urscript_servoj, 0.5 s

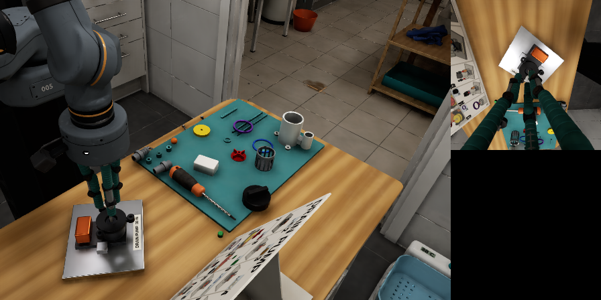R joints 51 -60 24 128 -9 33 -130, 444 -81 121, 0 0 -100, -76 -65 0, 21. Torso joints 779. Base. Camera 883 -309 672, -47 60 -65, 74 67 8
servoj([0.8982, -1.0447, 0.4146, 2.2347, -0.1506, 0.5705, -2.2683])
rq_move(214)
set_torso([0.779])
set_base([0.000, 0.000, 0.0000])

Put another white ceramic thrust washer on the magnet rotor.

servoj([0.9013, -1.0501, 0.4291, 2.2439, -0.1443, 0.5421, -2.2558])
rq_move(219)
